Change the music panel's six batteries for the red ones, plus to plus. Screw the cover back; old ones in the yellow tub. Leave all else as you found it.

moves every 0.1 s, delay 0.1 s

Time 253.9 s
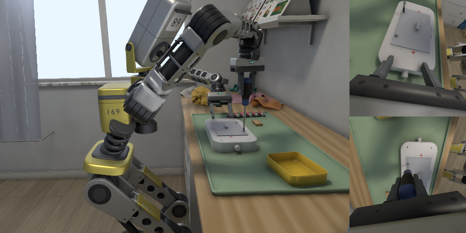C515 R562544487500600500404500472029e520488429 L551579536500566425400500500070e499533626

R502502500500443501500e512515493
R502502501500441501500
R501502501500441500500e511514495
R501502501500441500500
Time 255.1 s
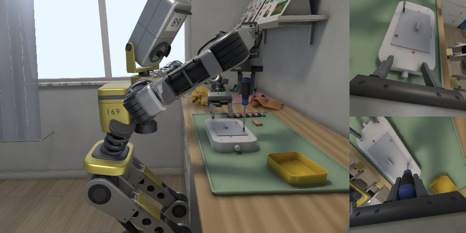C515 R562544488500600500596500472029e532503425 L551579536500566425400500500070e499534626

R500502500500441500500
R500502500499440500500e506510501
R500502499499440500500e503505500
R500502499500441500500e500501499
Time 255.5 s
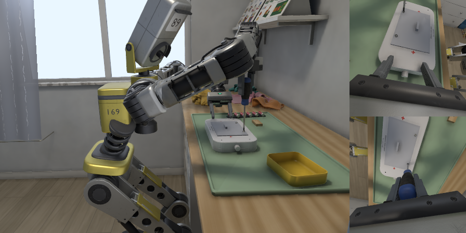C515 R562544488500600500583500555029e535508424 L551579536500566425400500500070e499534626

R500502499500441500500e501503499
R500502499499441500500e500500500
R501502499499440500500e501502500
R501502499500444500500e499499499
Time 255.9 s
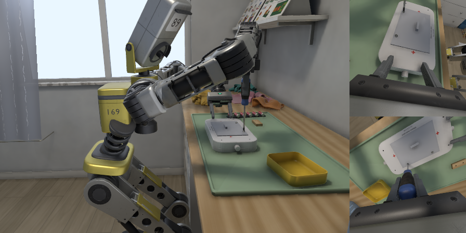C515 R562544488500600500511500599029e535509424 L551579536500566425400500500070e499534626

R501502499500465500500
hold
hold
hold
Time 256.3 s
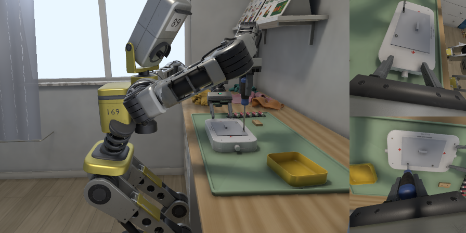C515 R562544488500600500470500595029e535508424 L551579536500566425400500500070e499534626

R501499500
R501496500499503501500e498494503
R501495501499523500500e495490502
R501497501500546500500e494488501
R501500501500556500500
